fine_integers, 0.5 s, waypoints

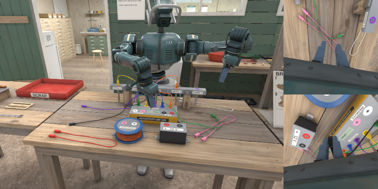R 575 -9 147, -19 20 -96, -72 -69 0, 12. L 468 327 258, -4 -17 -98, -99 17 1, 26. Base. Camera 1358 61 539, -91 -13 -40, -15 99 0
57456,-857,14732,-27705,11767,3822,1184,46810,32710,25777,19328,-22938,1590,2581,0,0,0

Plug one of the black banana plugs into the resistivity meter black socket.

50822,4885,11183,-25783,10801,8165,0,46819,32664,25860,19323,-22934,1595,2581,-29,-21,-1
